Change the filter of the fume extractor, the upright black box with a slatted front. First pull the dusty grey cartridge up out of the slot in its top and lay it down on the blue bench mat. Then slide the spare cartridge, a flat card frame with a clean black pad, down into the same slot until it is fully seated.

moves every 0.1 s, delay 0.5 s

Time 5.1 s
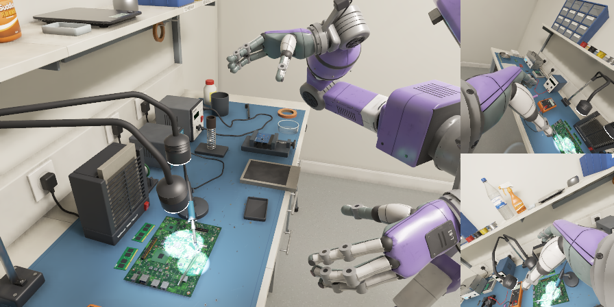C530 R514550421441546433422491562096t515488623i521606624m504606625r487607622e568586489 L536582335428546551556496583096t515512623i521394624m504394625r487393622e616582268

hold
R500497500 L500497500
R501490501e499492499 L501490500e497502503
R501481501e499484499 L501481501e496500505
R501475500500500501500e500477500 L500475501500500501500e496492506
R501474500e502474501 L500473500e497488505
R501477500e502477501 L500477499e499487504
R500480500e501479501 L500480500e500487503
R499482500e501481501 L500482500e501487503
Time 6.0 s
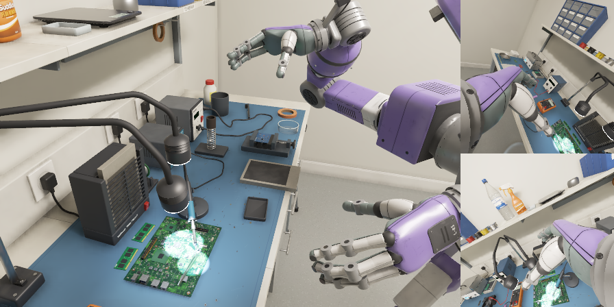C530 R514547422441545433422491562096t515488623i521606624m504606625r487607622e568585489 L536579336428546551556496583096t515512623i521394624m504394625r487393622e616582269

R499482500e502481501 L500482500e501488504
R499486500e500485500 L499487500e503490503
R499494499500500499500e498493499 L499495499500500499500e502496503
R499500499
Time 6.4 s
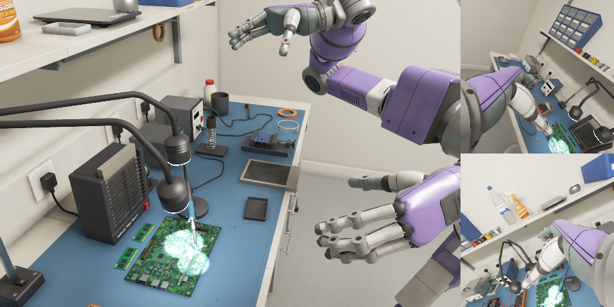C530 R514537422441545433422490562096t515488623i521606624m504606625r487607622e568575489 L536568336427546551556497583096t515512623i521394624m504394625r487393622e615578271

hold
hold
hold
hold
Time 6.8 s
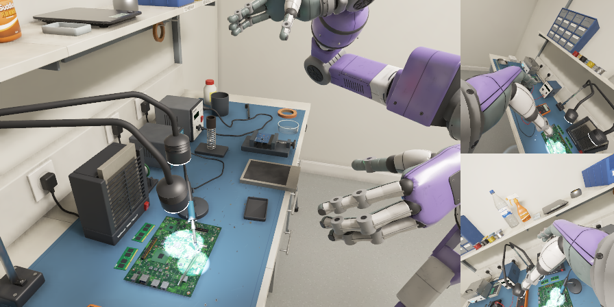C530 R514531422441545433422490562096t515488623i521606624m504606625r487607622e569567490 L536562336427546551556497583096t515512623i521394624m504394625r487393622e615573272

Rr500499500
Ri501500500m501500500r500482501
R500499500i502500500r501452490
Rm502500500r502437461
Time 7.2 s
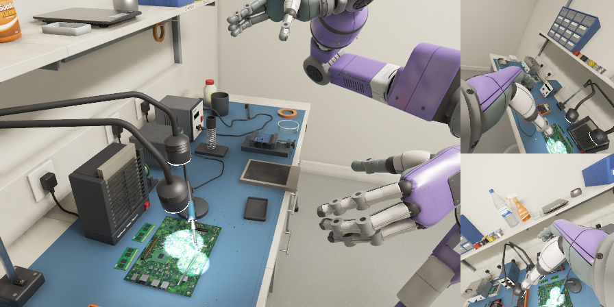C530 R514531421442546433422491562096t515488623i521606624m504606625r487607622e568567489 L536562335428546551556496583096t515512623i521394624m504394625r487393622e616573272

Ri502500500r502456449
Rr502482461
Rr501498480
Rr500500492
R499501501t500502501i500495501m500498500r500500495
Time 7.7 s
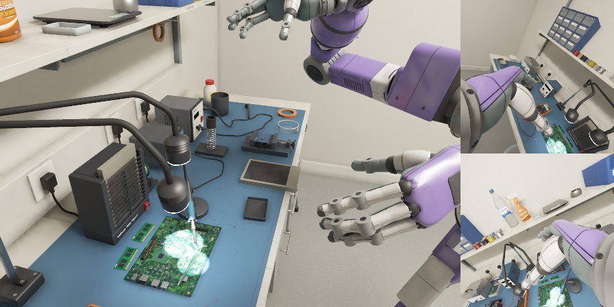C530 R514531421441546433422491562096t515488623i522605624m505606625r488572618e568567489 L536562335428546551556496583096t515512623i521394624m504394625r487393622e616573272

R492507502501498499500t500507501i500489501m500492500
R484515504502497498500t500511501i500486501m500488500
R474524507503495497500t500512501i500488500m500488500
R468528508503494497500t500512500i500489500m500488500
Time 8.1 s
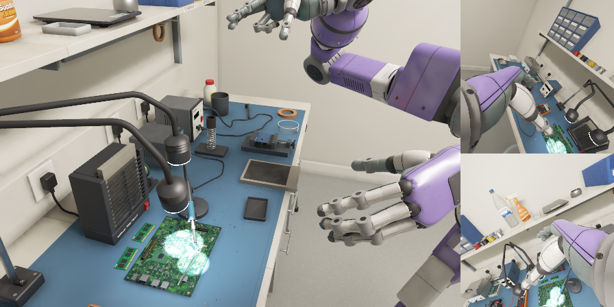C530 R514531421442546433422491562096t515488623i524605624m506606625r490540569e568567489 L536562335428546551556496583096t515512623i521394624m504394625r487393622e616573272

R465532508503494497500t500512500i500489500m500488500
R464533507504494497500t500512500i500489500m500488500
R464532506504494497500t500512500i500489500m500488500
R465530505504495497500t500511500i500495500m500490500
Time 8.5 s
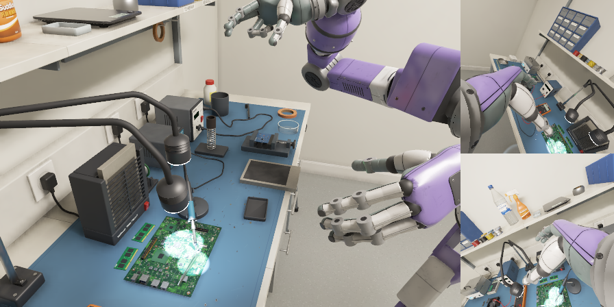C530 R509535422444548432420491559083t515497624i524592626m506597625r490540566e567571488 L536562335428546551556496583096t515512623i521394624m504394625r487393622e616573272

R464531504504496497500t500503500i500496500m500495500
R464531504504496497500t500503500m500497500
R464531503504496497500t500500499i500498500
R464529503505497497500t500507499i500496499m500496499r500500499
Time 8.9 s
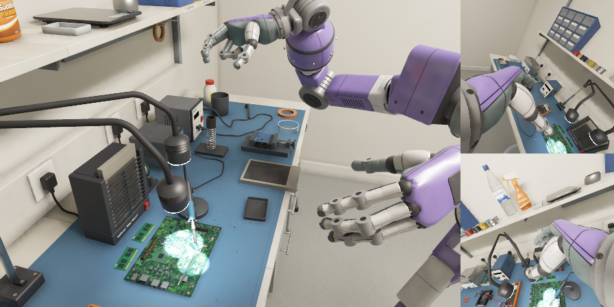C530 R495549425454554430414492551054t515511624i524579626m506582625r490540566e566584485 L536562335428546551556496583096t515512623i521394624m504394625r487393622e616573272

R464529504506497497500t499500500i500499500m500499500r499500500
R465530506507498497500t500505500i500498500m500497500r500500499
R464531508508498497500t500499500i500502500m500501500r500500501
R463529508509498496500
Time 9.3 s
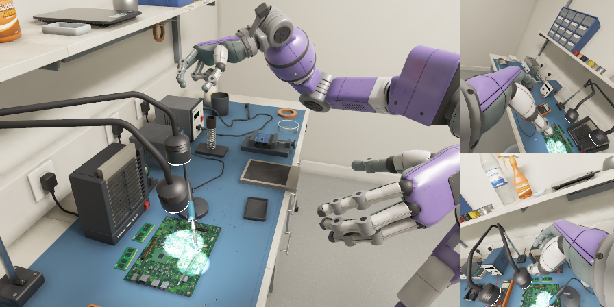C530 R480562427462560430410494544041t515518625i524573626m506574625r490540566e566586484 L536562335428546551556497583096t515512623i521394624m504394625r487393622e616573272

R462527506511498495500t500498500
R461526505512498494500
R461525504513499493500
R461524503514499492500 L500500500
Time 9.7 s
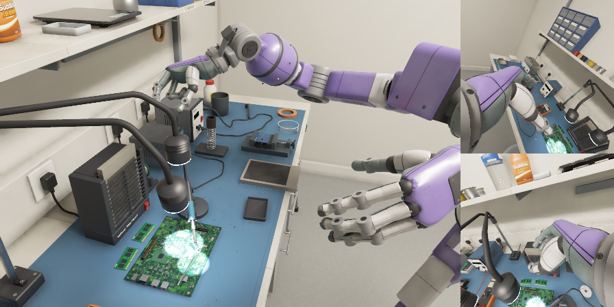C530 R466576429468569435408495539035t515522624i524571625m506572625r490540565e563580484 L536562335428546551556497583096t515512623i521394624m504394625r487393622e616573272

R466520502513499493500
R473516502511500495500
R485509502507501497500
R494502501
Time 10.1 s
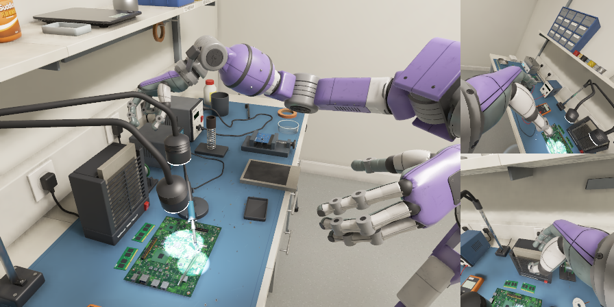C530 R450588432477580445406497535038t515520624i524573625m506573625r490540566e552583472 L536562335428546551556497583096t515512623i521394624m504394625r487393622e616573272

hold
hold
hold
hold
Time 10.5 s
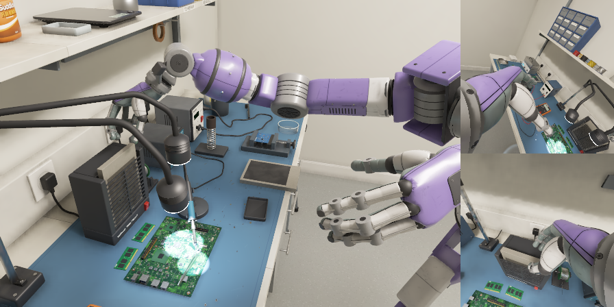C530 R438597433486590459405500532038t515520624i524573625m506573625r490540566e540578454 L536562335428546551556497583096t515512623i521394624m504394625r487393622e616573272

hold
R500499501
hold
hold
hold
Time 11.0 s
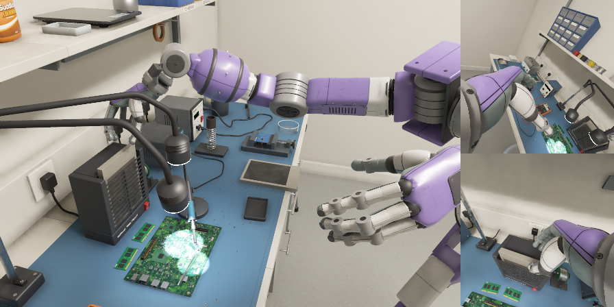C530 R437597434486591460406500533038t515520624i524573625m506573625r490540566e538576451 L536562335428546551556496583096t515512623i521394624m504394625r487393622e616573272

R499506497t500504500i500496500m500496500
R499511494
R499515492t500504500i500496500m500496500
R498514493501499500500t500503500i500497500m500497500
R498514493t500499500i500501500m501500500
R499513493t500504500i500498500m500498500r500500499
R499509495t500501500
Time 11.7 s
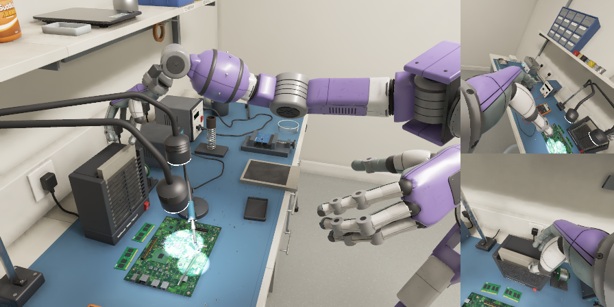C530 R437598433486590460406500533034t515522624i524571625m506571625r490540566e538577451 L536562335428546551556497583096t515512623i521394624m504394625r487393622e616573272

Rt500502500i500499500m500499500
R500501500t500508498i499496499m500496499r500500498
Rt501510498i499495499m500496499r500500497
Rt501513496i499493498m500493498r500500497
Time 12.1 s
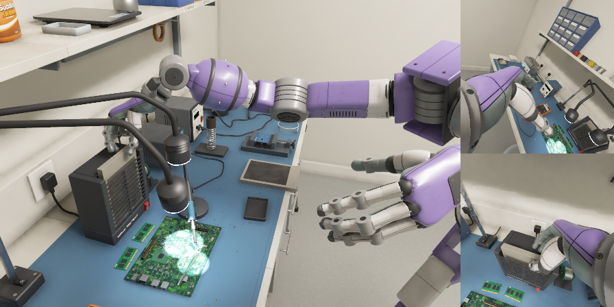C530 R436604430486591461405500533029t515524624i524569625m506568625r490540566e538579450 L536562335428546551556497583096t515512623i521394624m504394625r487393622e616573272

Rt501511497i500494499m500494499r500500497
Rt500506498r500500497
R500498500t500503500i500497500m500498500
R500490500t500504500m500497500r500501497
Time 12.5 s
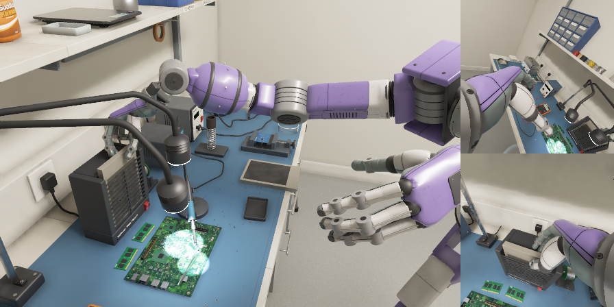C530 R436605429486591461405500533020t515530623i523565625m506565624r490540565e538580449 L536562335428546551556497583096t515512623i521394624m504394625r487393622e616573272

R500479500t500505499i499496499m500496499
R500471500t500507498r500501497 L500500500
R500468500t501508498i499495499m499495499
R501466499r500501498
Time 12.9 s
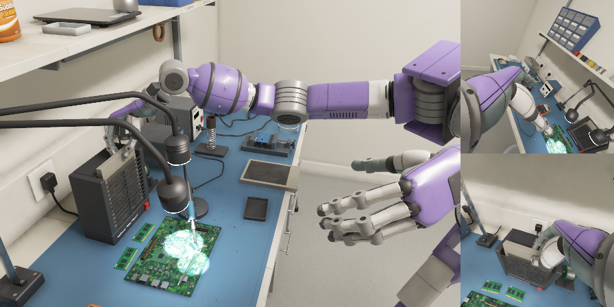C530 R436605429486591461405500533010t516536622i523562624m506561624r490540561e539580450 L536562335428546551556497583096t515512623i521394624m504394625r487393622e616573272

R502465499500500501500t501509497m499495498
R505467498501500503500t501510497i500494499m500495498r500501499
R508467497502500506500t501511497r500501499
R511469496503500507500m500494498
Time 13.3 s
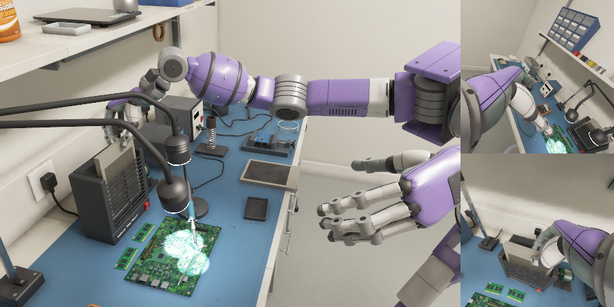C530 R436596429486591460405500533010t516536623i523561624m507561624r490541558e538577449 L536562335428546551556497583096t515512623i521394624m504394625r487393622e616573272

R513472495502500507500t501512496i499493498
R517477494502500506500t501513496m500493498e508504518
R520481493502500506500t501514495i499492497m500492497
R522489492
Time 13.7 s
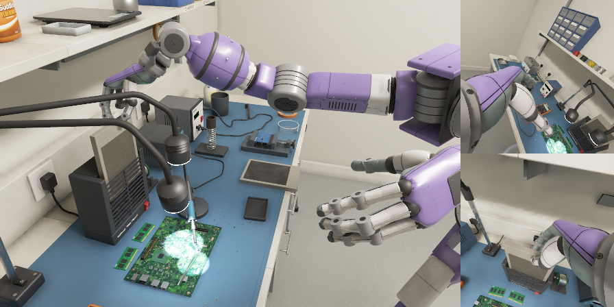C530 R437582429484591461406497533010t516536623i523561625m506560625r490543556e537571448 L536562335428546551556496583096t515512623i521394624m504394625r487393622e616573272

R521495492t501515495
R514499495
hold
hold
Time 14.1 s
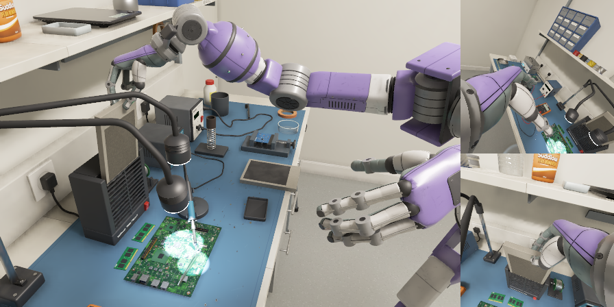C530 R443571427474590465407486533009t516536623i524560625m506560625r490543555e539572454 L536562335428546551556496583096t515512623i521394624m504394625r487393622e616573272

hold
R500500500
hold
R505499503501499501500
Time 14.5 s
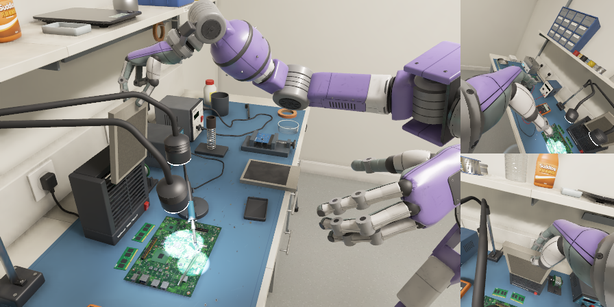C530 R450569424472590465407484533009t516536624i524560625m507560625r490543555e542574460 L536562335428546551556497583096t515512623i521394624m504394625r487393622e616573272

R516497507503499502500
R528495514506498505500
R538494519510497509500
R539495521512495512500
R534497518512494515500e552475555
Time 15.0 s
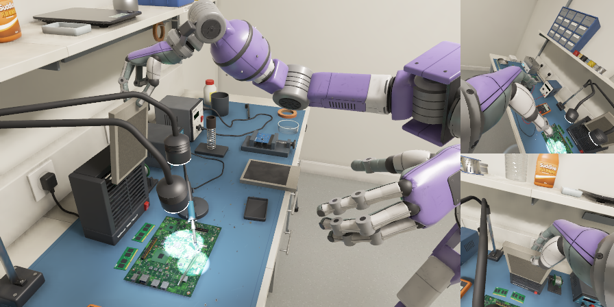C530 R450569424473590465407484532009t516536624i524560625m507560625r490543555e542574460 L536562335428546551556497583096t515512623i521394624m504394625r487393622e616573272

R529498514511493517500e561448552
R528502511509489516500e567429541
R530508513507484515500e568433527
R531515516505480513500
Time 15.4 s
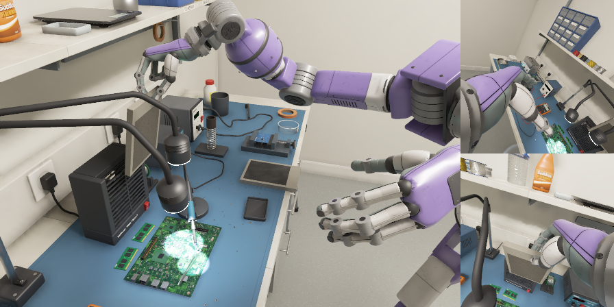C530 R460567430466590472408474528009t516536624i524560625m507560625r490543555e549575471 L536562335428546551556496583096t515512623i521394624m504394625r487393622e616573272

R530522515503476509500t502515495
R527529510501472506500
R523533499499470504500
R519536489497469503500
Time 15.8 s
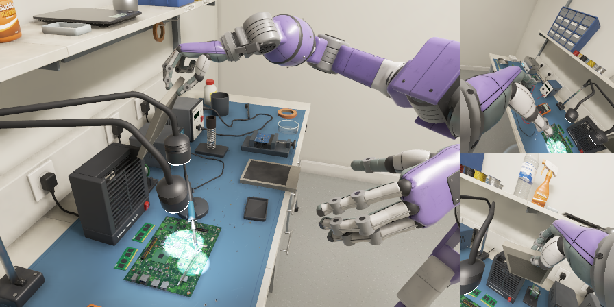C530 R472567436448584482415449513009t516536624i524560625m507560625r490543555e573557492 L536562336428546551556496582096t515512623i521394624m504394625r487393622e616573272

R516538480495469502500
R514540473494469501500
R512540469493470500500
R511540466492471500500
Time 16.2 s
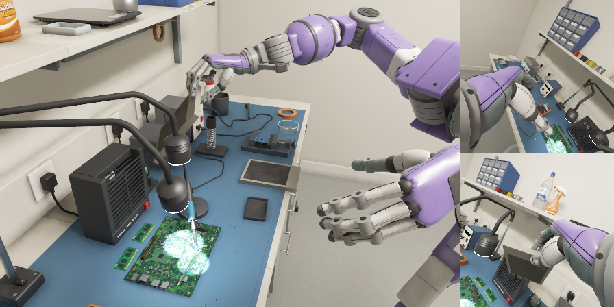C530 R484575441444576469424437483009t516536624i524560625m507560625r490543555e594545497 L536562336428546551556497582096t515512623i521394624m504394625r487393622e616573272

R510540464492472499500
R510539464493473499500
R510538464493474499500
R510535465493475499500
